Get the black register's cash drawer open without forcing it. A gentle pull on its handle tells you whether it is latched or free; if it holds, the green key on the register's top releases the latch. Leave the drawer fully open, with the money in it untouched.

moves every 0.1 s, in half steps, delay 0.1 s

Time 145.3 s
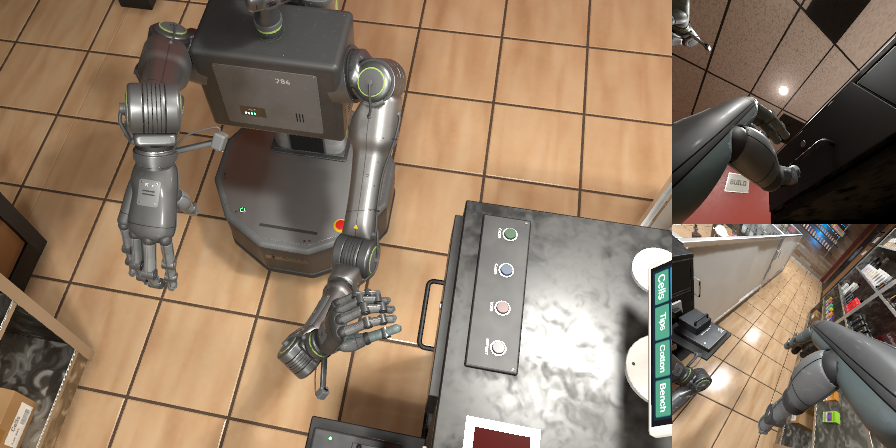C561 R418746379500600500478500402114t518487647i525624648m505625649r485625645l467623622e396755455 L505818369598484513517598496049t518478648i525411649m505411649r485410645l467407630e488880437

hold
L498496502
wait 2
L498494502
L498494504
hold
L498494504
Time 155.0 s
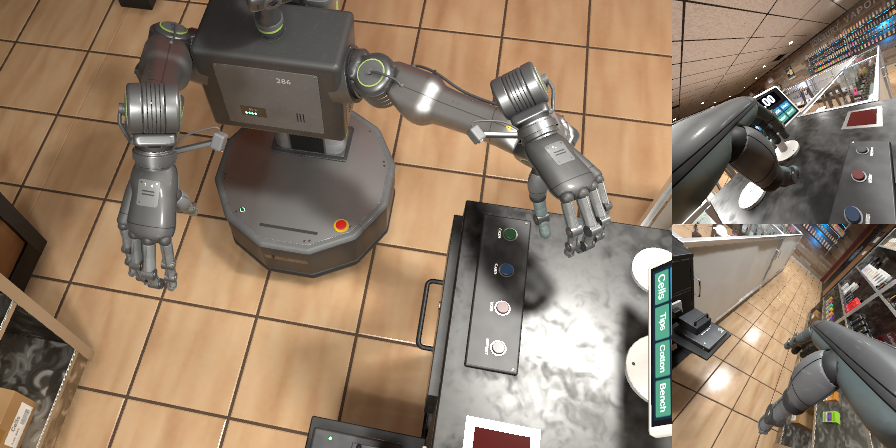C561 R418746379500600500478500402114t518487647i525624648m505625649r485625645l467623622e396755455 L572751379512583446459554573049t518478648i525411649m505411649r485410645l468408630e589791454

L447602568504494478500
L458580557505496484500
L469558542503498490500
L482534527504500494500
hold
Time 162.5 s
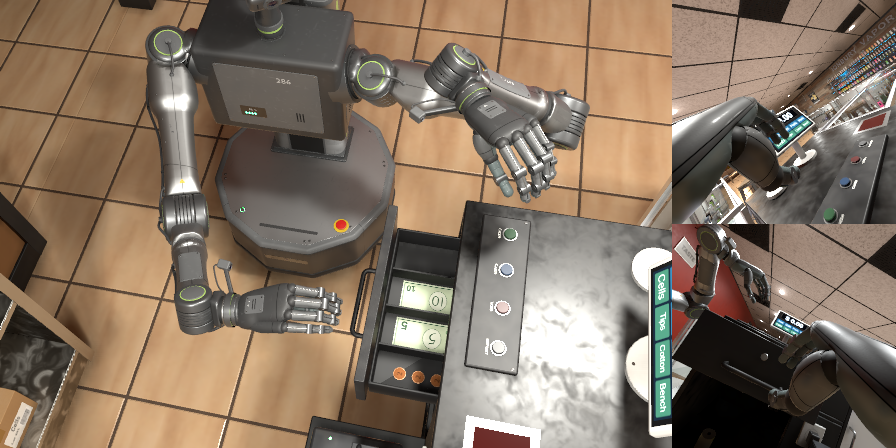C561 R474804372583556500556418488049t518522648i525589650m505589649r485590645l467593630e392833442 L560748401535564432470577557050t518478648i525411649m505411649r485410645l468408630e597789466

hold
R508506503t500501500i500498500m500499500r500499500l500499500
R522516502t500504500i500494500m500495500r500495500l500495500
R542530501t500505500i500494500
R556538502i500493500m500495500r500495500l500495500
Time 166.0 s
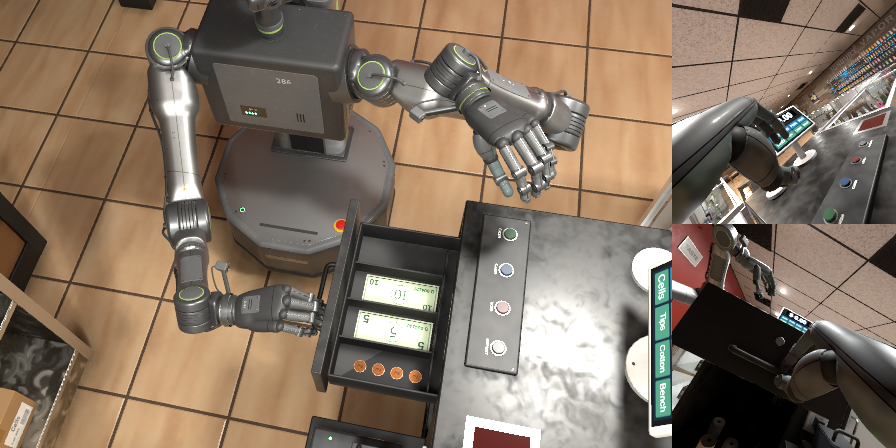C561 R469815377583556500556418488000t518547646i520562648m505560648r486568644l467560630e390847446 L560748401535564432470577557050t518478648i525411649m505411649r485410645l468408630e596789466

R443492510
R464490507
hold
hold
hold
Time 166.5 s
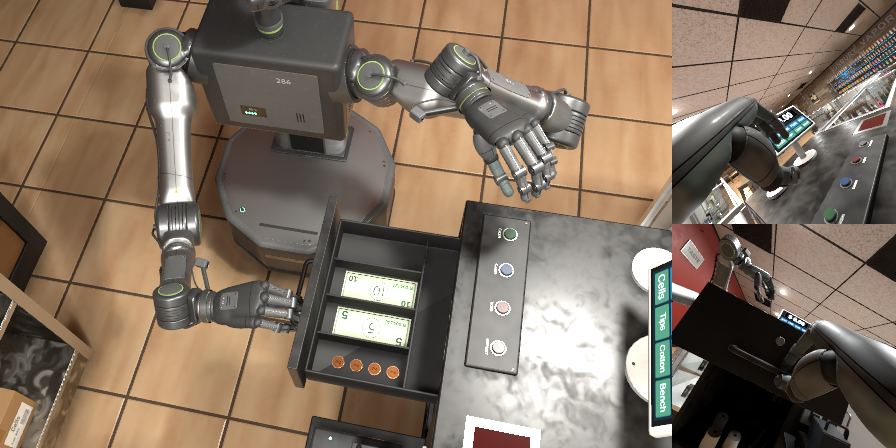C561 R460815379583556500556418488000t518547646i520562648m505560647r486568644l467560630e384850447 L560748401535564432470577557050t518478648i525411649m505411649r485410645l468408630e597789466

hold
R492490501
R488490501
R484490501
R482490503
R480492503
R480492503
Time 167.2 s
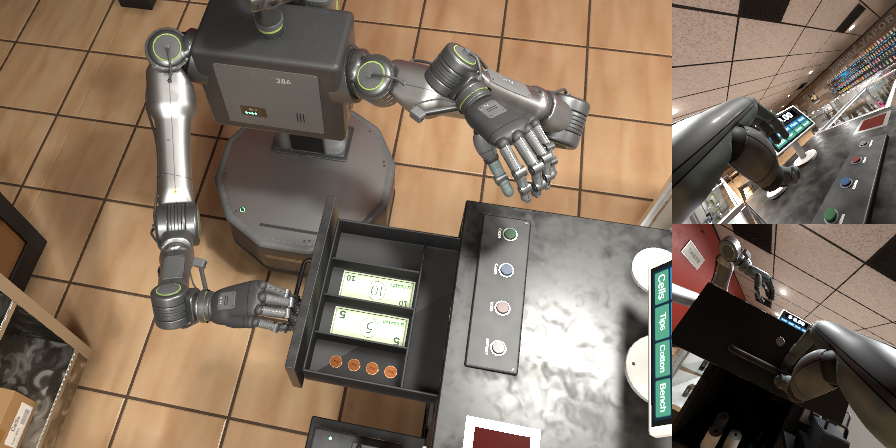C561 R459815379583556500556418488000t518547646i520562648m505560647r486568644l467560630e383851447 L560748401535564432470577557050t518478648i525411649m505411649r485410645l468408630e597789467

R480490503
R480490503
R480490503
R480490503
R482492503
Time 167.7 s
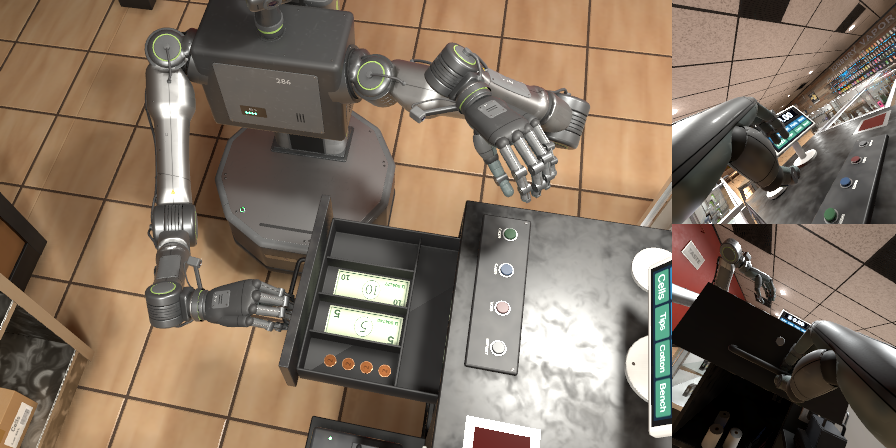C561 R456815380583556500556418488000t518547646i520562648m505560648r486568644l467560630e381852447 L560748401535564432470577557050t518478648i525411649m505411649r485410645l468408630e597789467

R498498502500500500500
hold
R500496502
L498498502
hold
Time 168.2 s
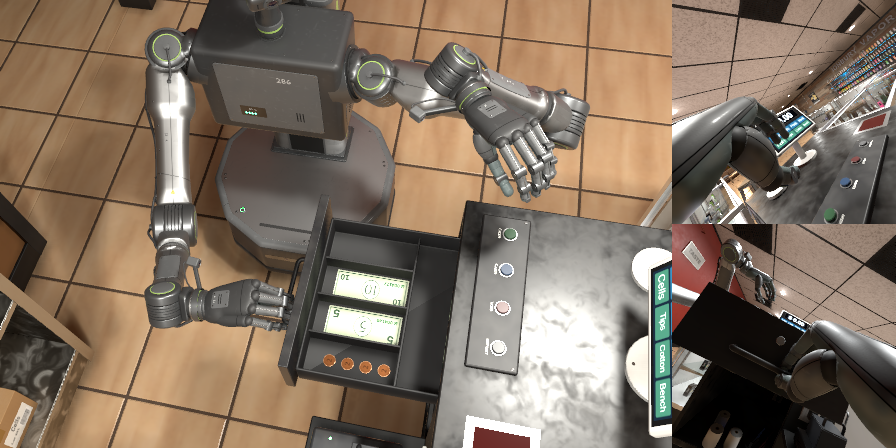C561 R456816380583556500556418489000t517549646i520563648m505560648r486568644l467560630e381852447 L560748401535564432470577557050t518478648i525411649m505411649r485410645l468408630e596789466

R496494502
Rt503521491i503486494m500495497 L498496504
R494492502t501505498i501497499m500499499r500499500
R492492503t500499500i499500500m500501500r500501500
R492490503i499500500l500501500
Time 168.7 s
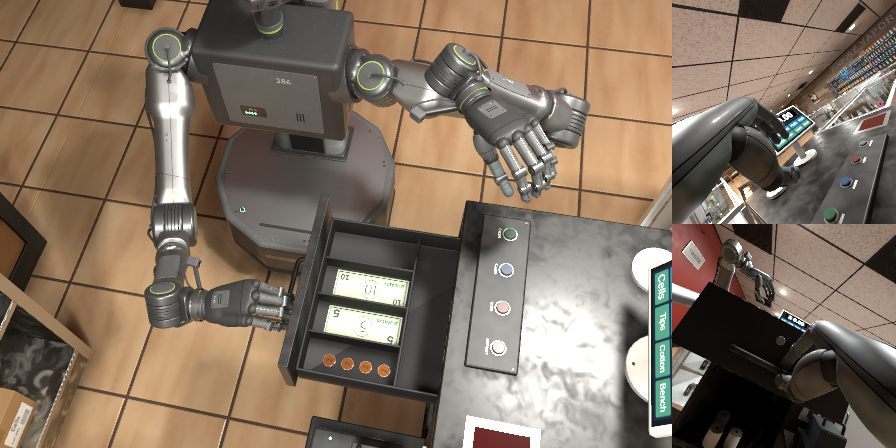C561 R456815380583556500556418489000t517548646i521564649m505560648r486568644l467560630e381852447 L560749401535564432470577557050t518478648i525411649m505411649r485410645l468408630e597789467

R490490503i499500500m500501500r500502500l500502500
R488490501t500500499i500500499r500502500
R486490501t500498499i499503499m500503499r500505500l500504500
R484488501t501493500i500508499m500511500r500507500l500507500
R480484503t501488501i502513499m500515499r499512500l501511500
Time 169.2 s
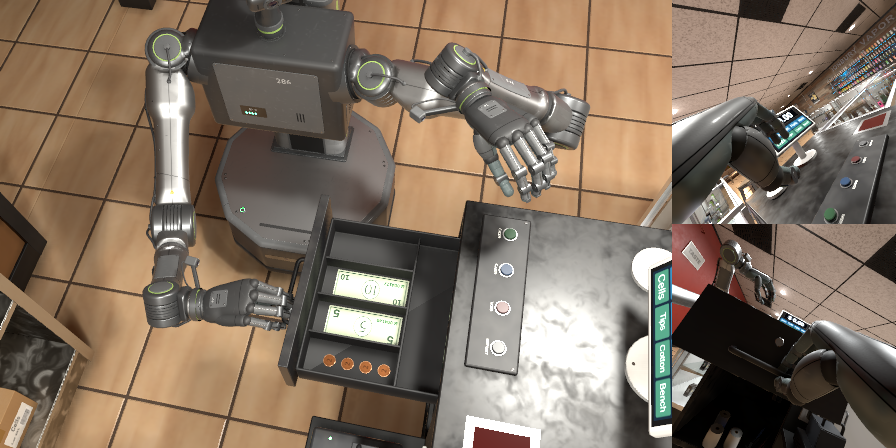C561 R455815380583556500556418488005t517543646i520567649m505565649r486571644l467563630e380851447 L560748401535564432470577557050t518478648i525411649m505411649r485410645l468408630e597789466

R470478502t501488502i504510501m500514500r499508500l500511500
R462472503t500494501i503505501m500506500r499503500l500508500 L500498502
R452466502t500500501i503500501m500500501r500498500l500508500
R446462502
R440458502
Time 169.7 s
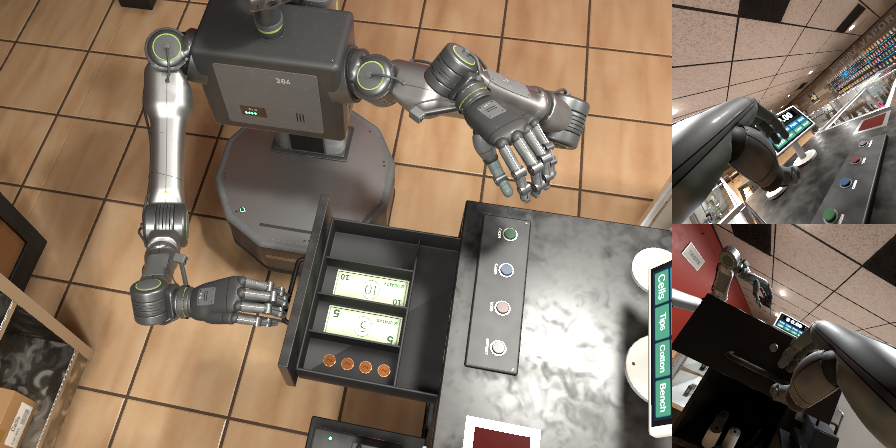C561 R448810380583556500556418489028t518532648i524578649m505579649r485579644l467579630e374848446 L560749401535564432470577557050t518478648i525411649m505411649r485410645l468408630e597789467

R440458502
R444460502
R452466502
R464474501
R474482502
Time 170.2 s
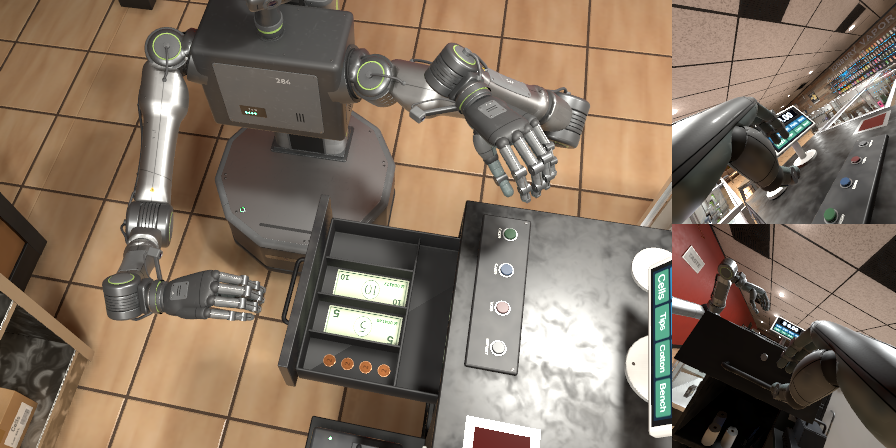C561 R438803380582557500556418489027t518533648i525578649m505578649r485579644l467581630e367844445 L560748401535564432470577557050t518478648i525411649m505411649r485410645l468408630e597789467

hold
hold
hold
hold
hold
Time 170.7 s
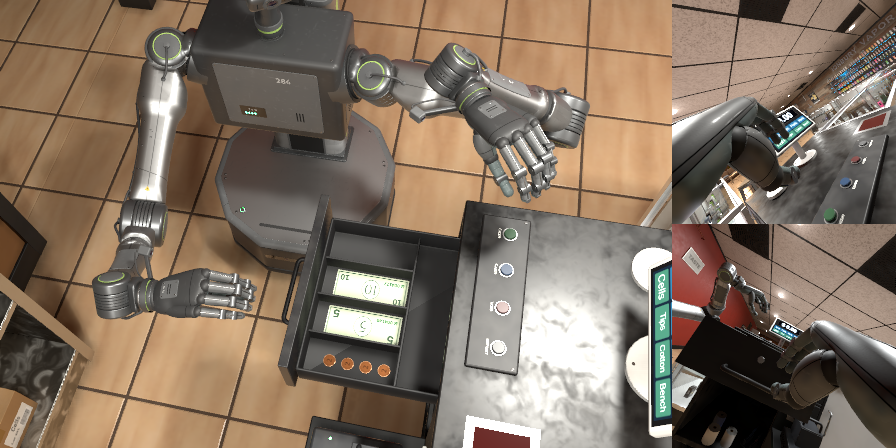C561 R435801380583556500556418488027t518533648i525578649m505578649r485579644l467581630e365843445 L560748401535564432470577557050t518478648i525411649m505411649r485410645l468408630e597789467

hold
hold
hold
hold
hold
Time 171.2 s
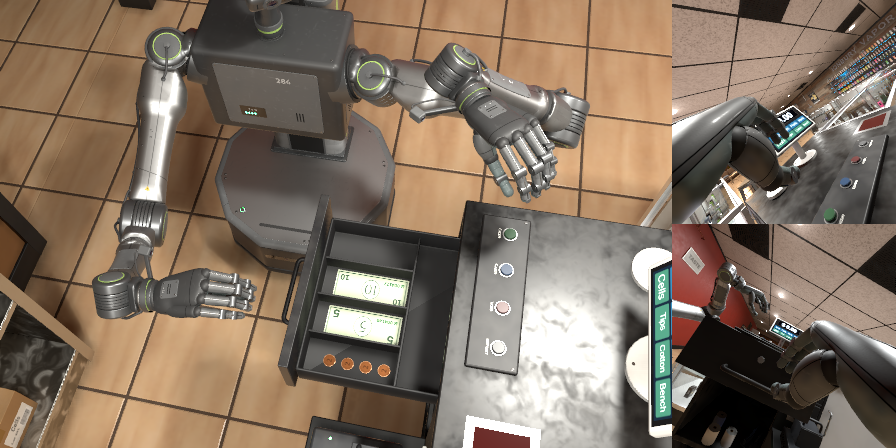C561 R435801380583557500556418488027t518533648i525578649m505578649r485579644l467581630e365843445 L560748401535564432470577557050t518478648i525411649m505411649r485410645l468408630e597789467

done
